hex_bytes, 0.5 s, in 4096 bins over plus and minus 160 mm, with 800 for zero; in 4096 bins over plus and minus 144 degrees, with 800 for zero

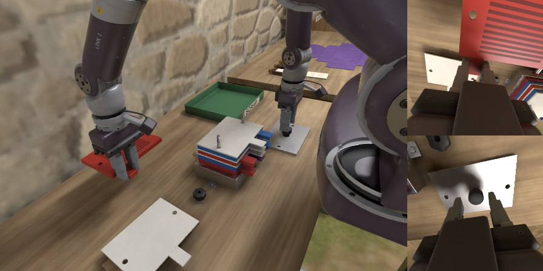R 252 445 714, 1 100 -1, 55 0 84, 50. L -198 378 441, 2 100 -1, 55 0 84, 25. Base. Camera 1324, -3 56 83, 100 6 0

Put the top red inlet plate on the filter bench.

8008008008008008007778197F0C9A800800800FE4800800800
